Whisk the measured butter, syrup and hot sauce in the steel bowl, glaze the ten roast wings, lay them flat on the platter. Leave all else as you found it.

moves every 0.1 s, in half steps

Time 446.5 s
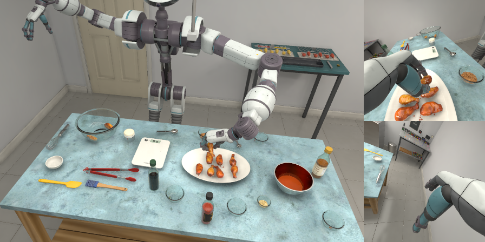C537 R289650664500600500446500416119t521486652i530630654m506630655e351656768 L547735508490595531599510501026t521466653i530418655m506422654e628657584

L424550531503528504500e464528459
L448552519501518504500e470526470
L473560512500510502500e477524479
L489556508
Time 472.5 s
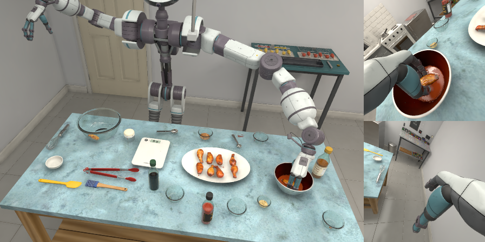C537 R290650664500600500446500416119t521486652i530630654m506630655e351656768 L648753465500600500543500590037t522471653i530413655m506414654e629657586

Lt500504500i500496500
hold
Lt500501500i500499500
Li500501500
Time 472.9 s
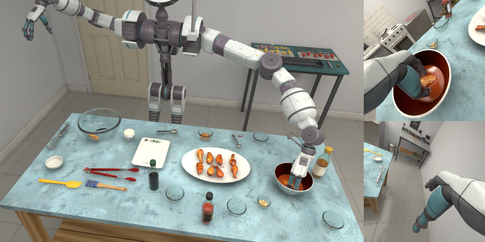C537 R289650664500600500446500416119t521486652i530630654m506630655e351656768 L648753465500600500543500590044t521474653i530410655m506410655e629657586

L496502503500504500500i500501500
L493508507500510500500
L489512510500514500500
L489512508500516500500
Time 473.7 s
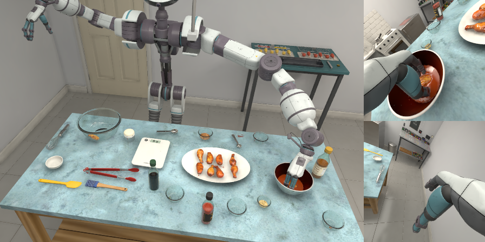C537 R289651664500600500446500416119t521486652i530630654m506630655e351656768 L645755467500600499552500586043t521474653i530411655m506410655e629659586

hold
hold
Li500499500
hold
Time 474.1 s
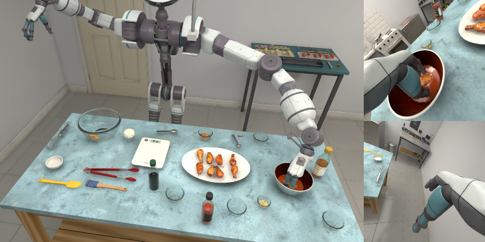C537 R289650664500600500446500416119t521486652i530630654m506630655e351656768 L645755467500600499552500586043t521474653i530411655m506410655e629659586

Lt500497500i500503500m500503500
L500500500t500495500i500505500m500505500
Lt500495500m500505500
Lt500496500i500505500m500505500
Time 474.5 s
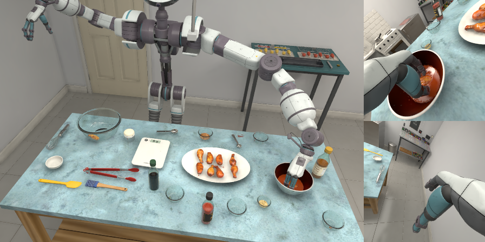C537 R289650664500600500446500416119t521486652i530630654m506630655e351656768 L645755467500600500552500586035t522470653i530414655m506415655e629659586

Lt500501500i500505500m500505500
L500502500t500497499i500502499m500502499
Lt500492499i500504499m500503499
Lt501487498i500506499m500503499
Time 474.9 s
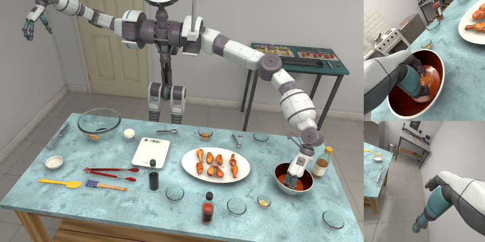C537 R289650664500600500446500416119t521486652i530630654m506630655e351656768 L645755467500600500552500586033t522470653i530416654m506417655e629659585

L497500496i500506499
L492498489
L495498493i500506499m500504499
L510498517
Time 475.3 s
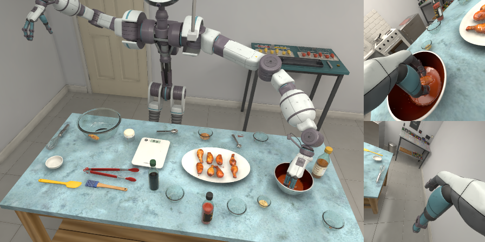C537 R289650664500600500446500416119t521486652i530630654m506630655e351656768 L645755466500600500552500586031t522468653i530417655m506417655e628659584

L516500526
L497500494
L482500472
L498502498
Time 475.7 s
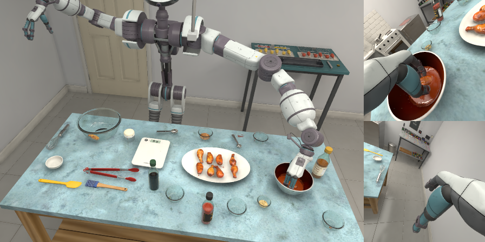C537 R290650665500600500446500416119t521486652i530630654m506630655e351656769 L644755465500600500552500585031t522469653i530417655m506417655e628660584

L517502524
L505498503
L485496476
L486494484
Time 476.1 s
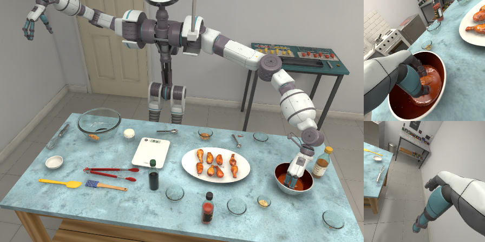C537 R290650665500600500446500416119t521486652i530630654m506630655e351656768 L644754465500600500552500585031t522469653i530417655m506417655e628660585

L503486506
L508466511500500500500
L505446505
L502430502
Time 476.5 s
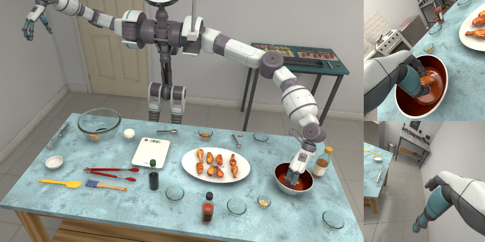C537 R290650664500600500446500416119t521486652i530630654m506630655e351656768 L645747467500600500552500585031t522469653i530417655m506417655e631657588

L500424500e514464516
L498426498
L498442498
L500470500
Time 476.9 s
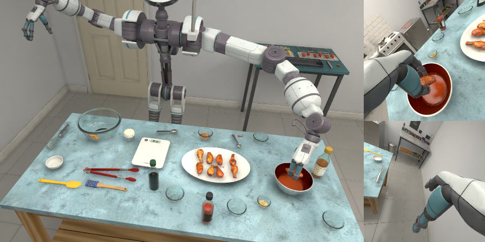C537 R289651664500600500446500416119t521486652i530630654m506630655e351656768 L645733467500600500552500586031t522469653i530417655m506417655e634651591

L502490500
hold
hold
hold
